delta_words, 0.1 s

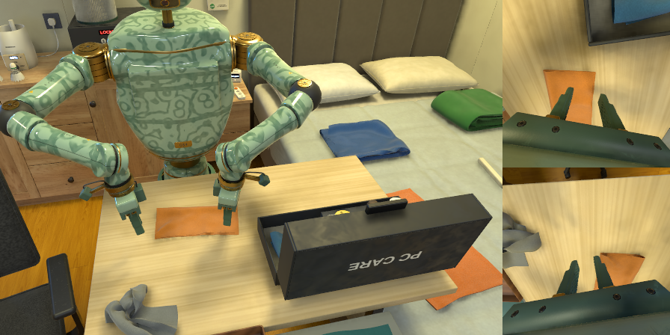R -293 716 716, 15 99 -2, -39 8 92, 28. L -60 742 787, -9 99 9, -14 7 -99, 47. Base. Camera 811, 0 59 81, 100 0 0

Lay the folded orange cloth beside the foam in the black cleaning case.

R left 3 up 10 near 13 tipnear 1 cw 8 close 1 L left 9 up 7 away 4 tipnear 1 cw 7 open 7 B500500500
